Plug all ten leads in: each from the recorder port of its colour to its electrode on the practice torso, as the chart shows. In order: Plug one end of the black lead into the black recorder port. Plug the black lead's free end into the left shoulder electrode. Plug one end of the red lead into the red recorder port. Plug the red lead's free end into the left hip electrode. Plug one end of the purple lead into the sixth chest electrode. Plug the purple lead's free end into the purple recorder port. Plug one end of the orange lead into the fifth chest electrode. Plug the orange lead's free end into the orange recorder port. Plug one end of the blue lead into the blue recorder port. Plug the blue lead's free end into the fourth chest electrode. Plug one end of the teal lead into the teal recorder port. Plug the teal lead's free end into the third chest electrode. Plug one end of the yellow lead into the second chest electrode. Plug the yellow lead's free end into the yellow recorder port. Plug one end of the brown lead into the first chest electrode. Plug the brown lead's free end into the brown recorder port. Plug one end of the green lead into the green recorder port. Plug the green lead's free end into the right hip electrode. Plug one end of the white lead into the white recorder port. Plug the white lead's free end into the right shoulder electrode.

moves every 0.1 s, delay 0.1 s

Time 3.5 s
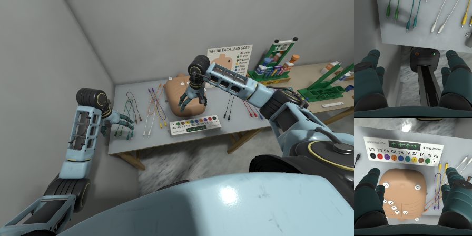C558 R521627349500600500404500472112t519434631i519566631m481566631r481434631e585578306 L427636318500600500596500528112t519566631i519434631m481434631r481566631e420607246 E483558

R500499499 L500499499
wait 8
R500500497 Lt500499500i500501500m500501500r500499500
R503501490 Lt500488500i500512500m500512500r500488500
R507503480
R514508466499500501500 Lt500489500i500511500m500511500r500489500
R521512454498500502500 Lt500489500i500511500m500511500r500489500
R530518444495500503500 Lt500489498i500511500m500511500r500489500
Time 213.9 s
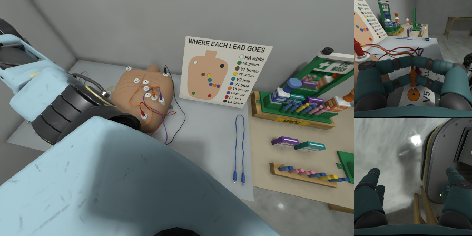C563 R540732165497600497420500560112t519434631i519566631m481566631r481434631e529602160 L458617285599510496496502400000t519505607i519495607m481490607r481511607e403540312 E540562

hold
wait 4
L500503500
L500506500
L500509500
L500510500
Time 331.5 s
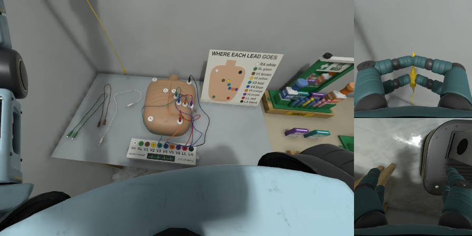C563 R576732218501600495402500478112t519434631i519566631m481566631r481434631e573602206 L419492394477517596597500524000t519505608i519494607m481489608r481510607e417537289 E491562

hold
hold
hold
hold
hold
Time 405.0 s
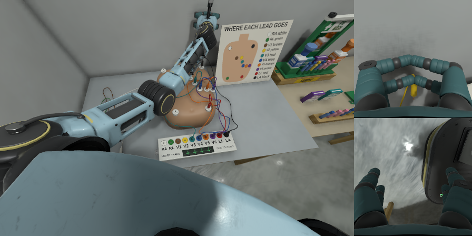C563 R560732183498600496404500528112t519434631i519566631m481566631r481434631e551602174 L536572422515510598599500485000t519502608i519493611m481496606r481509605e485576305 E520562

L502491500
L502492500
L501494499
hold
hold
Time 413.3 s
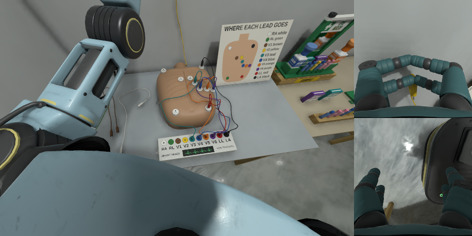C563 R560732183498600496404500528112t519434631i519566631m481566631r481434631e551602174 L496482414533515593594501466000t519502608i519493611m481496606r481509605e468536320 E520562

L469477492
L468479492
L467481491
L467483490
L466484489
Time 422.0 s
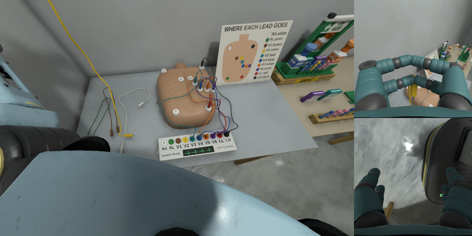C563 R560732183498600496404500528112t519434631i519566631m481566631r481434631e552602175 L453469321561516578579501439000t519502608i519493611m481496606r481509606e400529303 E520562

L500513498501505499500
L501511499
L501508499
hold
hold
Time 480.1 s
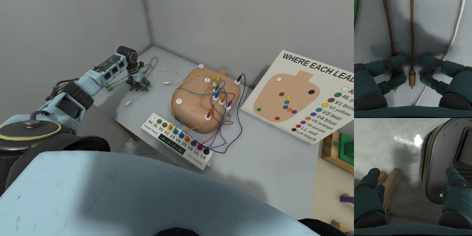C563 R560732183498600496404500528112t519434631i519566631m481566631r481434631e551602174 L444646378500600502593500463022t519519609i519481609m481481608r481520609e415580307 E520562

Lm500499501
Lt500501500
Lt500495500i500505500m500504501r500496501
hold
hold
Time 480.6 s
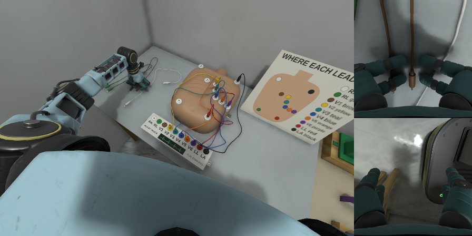C563 R560732183498600496404500528112t519434631i519566631m481566631r481434631e551602175 L444646378500600502593500463018t519517609i519483609m481483608r481518608e415581307 E520562

L500504500t500495500i500504500m500504501r500496501
Li500504500m500504501r500496501
Lt500496501i500504501
Lt500496501i500504501m500498502r500501502
Lt500496501i500504501
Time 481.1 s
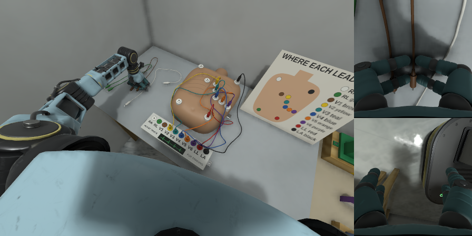C563 R560732183498600496404500528112t519434631i519566631m481566631r481434631e551602175 L444646378500600502593500463005t519510609i519489609m481488608r481513608e415581308 E520562

Lt500495500i500505500m500498501r500502501
Lt500495500i500505500
Lt500495500i500505500
Lt500499500i500503500
Lt500496497i500506496m500506497r500494497
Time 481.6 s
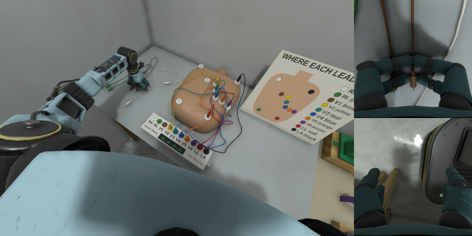C563 R560732183498600496404500528112t519434631i519566631m481566631r481434631e551602175 L444646379501600502593500463000t519506610i519492609m481487608r481514608e415581308 E520562

Lt500493493i500512490m500512492r500488492
Lt500490490i500516486m500515488r500484488
Lt500490492m500514490r500486490
Lt500491493i500514489m500513491
hold
hold
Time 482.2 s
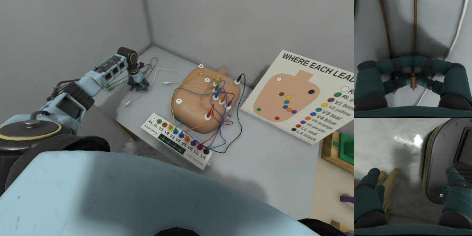C563 R560732183498600496404500528112t519434631i519566631m481566631r481434631e551602174 L444646378500600502593500463000t519505608i519494607m481490606r481511606e415581307 E520562

L500498500
L500492501
L501483504
L503474506
L505466509501500500500
L505462511502500499500
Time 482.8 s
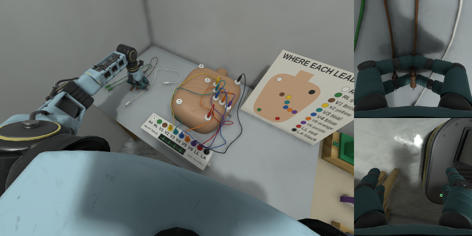C563 R560731183498600496404500528112t519434631i519566631m481566631r481434631e551602174 L444643379501600502593500463000t519505608i519494608m481490607r481511607e416580307 E520562

L506460514504500499500
L506459515506500498500e499485507
L507455516507500497500
L507450517508500497500
L508442519510500496500
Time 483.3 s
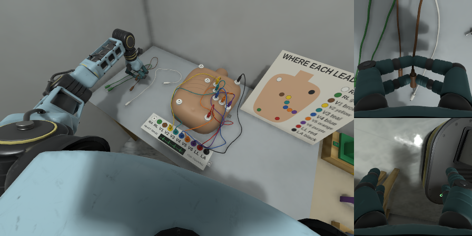C563 R560732183498600496404500528112t519434631i519566631m481566631r481434631e551602174 L446628385502600507593500463000t519505608i519494608m481490607r481511607e416575310 E520562

L509434521511500496500
L510427524513500495500
L511423526514500494500
L512421528517500493500
L512420528519500493500
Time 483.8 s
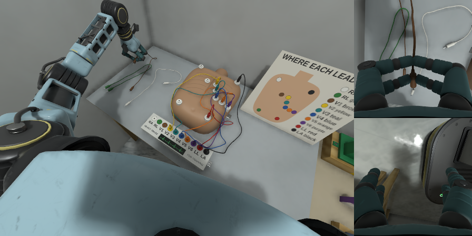C563 R560732183498600496404500528112t519434631i519566631m481566631r481434631e552602174 L450603394508597521593500463000t519505608i519494608m481490607r481511607e416568314 E520562

L511419528522500492500m500513490e502476508
L511419527523500491500
L511419527524500491500
L511419526525500490500
L511419525526500490500
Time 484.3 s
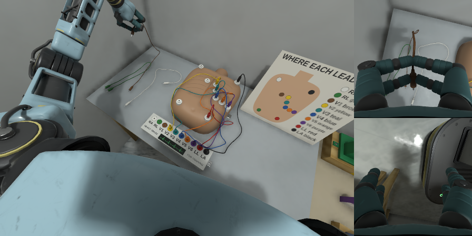C563 R560732183498600496404500528112t519434631i519566631m481566631r481434631e552602174 L454573406518587546593500463000t519505608i519494608m481490607r481511607e418559317 E520562

L510419524526500490500
L509419523526500490500
L509418522526500490500
L509417519525500490500
L509417516525499491500e511477504
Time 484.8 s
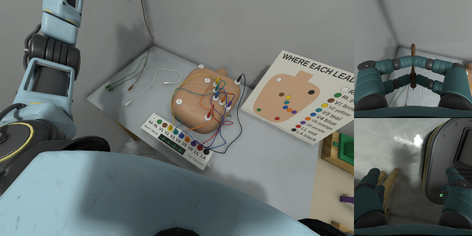C563 R560732183498600496404500528112t519434631i519566631m481566631r481434631e552602174 L459541416528564571593500463000t519505608i519494608m481490607r481511607e422552319 E520562

L509417511523499491500
L510417506521498492500
L510420497518495494500
L511425489516490496500
L511434479514486497500
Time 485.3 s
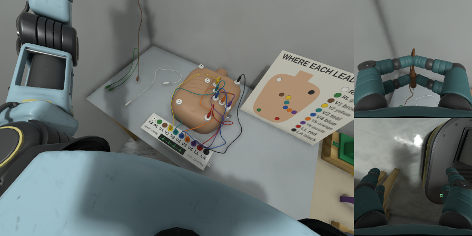C563 R560732183498600496404500528112t519434631i519566631m481566631r481434631e552602174 L462509421533538586594500465000t519505608i519494608m481490607r481511607e428542321 E520562

L511442472512485497500
L509449466511491497500
L508454462510499497500e494492497
L507457458508506497500e491492496
L507459455506508498500e490489495
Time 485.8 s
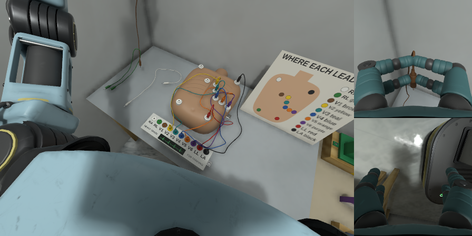C563 R560732183498600496404500528112t519434631i519566631m481566631r481434631e551602174 L465487412522522595598500478000t519505608i519494608m481490607r481511607e430536321 E520562

L508462451504503499500e495487496
L509467447502495500500
L509476445500489500500
L509485445499486500500
L507492449499491500500
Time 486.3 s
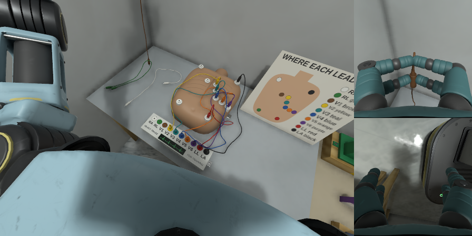C563 R560732183498600496404500528112t519434631i519566631m481566631r481434631e552602174 L469473394522516596597500477000t519505608i519494608m481490607r481511607e428532320 E520562

L505497452499499500500
L502500456499506500500
L501501459499509500500
L501502463499508501500
L502501469e493499497
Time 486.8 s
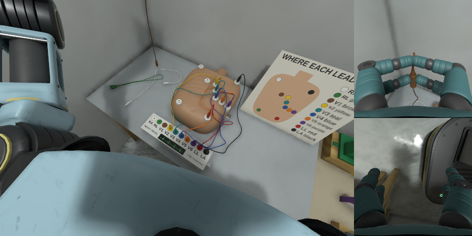C563 R560732183498600496404500528112t519434631i519566631m481566631r481434631e551602175 L470471375520516597598500480000t519505608i519494608m481490607r481511607e427531319 E520562

L503501475
L502500482
L501500488
hold
L500500497
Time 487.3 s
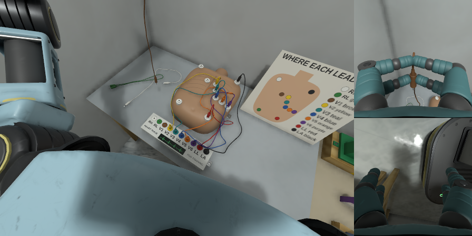C563 R560732183498600496404500528112t519434631i519566631m481566631r481434631e551602174 L471471366524517596597500476000t519505608i519494608m481490607r481511607e425530319 E520562

hold
hold
hold
hold
hold
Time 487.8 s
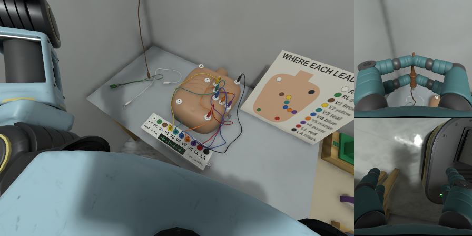C563 R560732183498600496404500528112t519434631i519566631m481566631r481434631e551602174 L471471366524517596597500476000t519505608i519494608m481490607r481511607e425530318 E520562

hold
hold
hold
hold
hold
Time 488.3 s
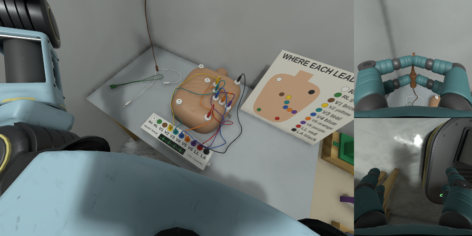C563 R560732183498600496404500528112t519434631i519566631m481566631r481434631e551602174 L471471366524517596597500476000t519505608i519494608m481490607r481511607e425530318 E520562

hold
hold
hold
hold
hold
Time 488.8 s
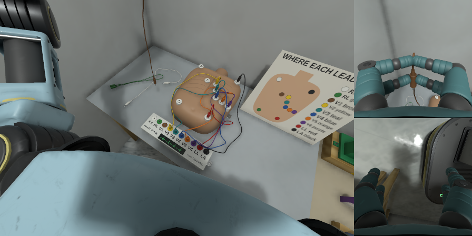C563 R560732183498600496404500528112t519434631i519566631m481566631r481434631e551602174 L471471366524517596597500476000t519505608i519494608m481490607r481511607e425530318 E520562

hold
hold
hold
hold
hold
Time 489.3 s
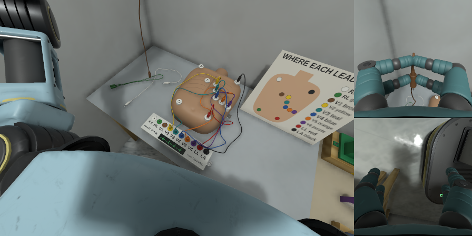C563 R560732183498600496404500528112t519434631i519566631m481566631r481434631e551602174 L471471366524517596597500476000t519505608i519494608m481490607r481511607e425530318 E520562

hold
hold
hold
hold
hold
